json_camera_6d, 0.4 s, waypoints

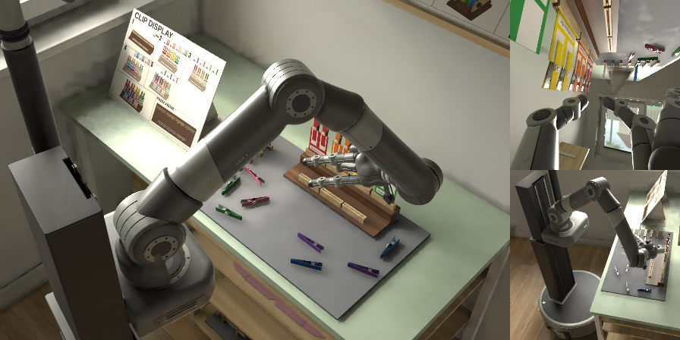R 238 -42 1702, -44 -24 86, -86 39 -33, 24, tips 0 -24 175, 30 122 160, 0 23 178, -30 122 159. Base. Camera 1361, 0 -72 -69
{"arm": {"position": [0.238, -0.042, 1.702], "rotation": [0.254, 0.889, 0.381, -0.859, 0.388, -0.333], "gripper": 0.024, "thumb": [0.000, -0.024, 0.175], "index": [0.030, 0.122, 0.160], "middle": [0.000, 0.023, 0.178], "ring": [-0.030, 0.122, 0.159]}, "base": [0.000, 0.000, 0.000]}

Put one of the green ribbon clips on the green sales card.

{"arm": {"position": [0.124, -0.005, 1.732], "rotation": [0.550, 0.835, 0.032, -0.780, 0.526, -0.339], "gripper": 0.025, "thumb": [0.000, -0.025, 0.175], "index": [0.030, 0.126, 0.156], "middle": [0.000, 0.023, 0.178], "ring": [-0.030, 0.125, 0.157]}, "base": [0.000, 0.000, 0.000]}
